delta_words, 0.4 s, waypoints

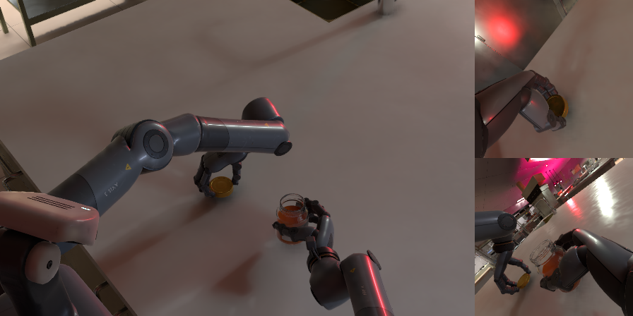R 61 1071 961, -70 22 68, 70 2 72, 62, tips 17 7 124, 27 85 125, 6 86 125, -16 86 121. L -99 1118 1120, 0 100 0, 98 0 19, 51, tips 17 -12 124, 26 -78 125, 6 -82 125, -15 -73 121. Camera 1153, -4 68 73, 100 5 0

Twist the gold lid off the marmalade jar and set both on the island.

R up 1 near 1 tipaway 0 close 15t503531495i499486499m500488498r500495500 L down 17 tipaway 0 close 15t503469493i499517497m500513497r500500500
